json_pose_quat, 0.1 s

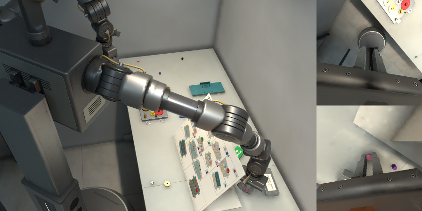R 256 -747 13, 0 0 -100, 12 99 0, 14. L 371 5 314, 0 0 -100, -34 -94 0, 19. Base. Camera -530 -716 1231, 62 32 -72, 46 -89 1
{"right": {"position": [0.256, -0.747, 0.013], "rotation": [0.000, 0.060, 0.998, 0.001], "gripper": 0.014}, "left": {"position": [0.371, 0.005, 0.314], "rotation": [0.001, -0.985, 0.172, 0.002], "gripper": 0.019}, "base": [0.000, 0.000, 0.000]}

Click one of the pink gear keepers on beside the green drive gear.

{"right": {"position": [0.256, -0.747, 0.027], "gripper": 0.000}}
